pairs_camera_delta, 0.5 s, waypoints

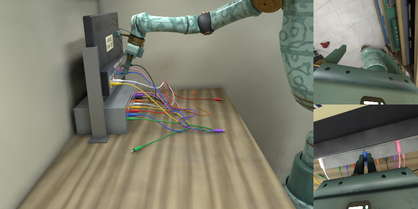R -132 -142 1300, -34 88 32, 6 -32 95, 11. L 522 149 583, 5 95 31, -77 -16 62, 110. Base. Camera 1230, -5 -95 -31

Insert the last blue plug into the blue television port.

R: position x=-15 y=+0 z=+1 rotation rx=+0.0 ry=-0.2 rz=+0.4 grip=-11 | L: position x=-1 y=+0 z=+0 | base forward=+0 left=+0 turn_left=+0.0
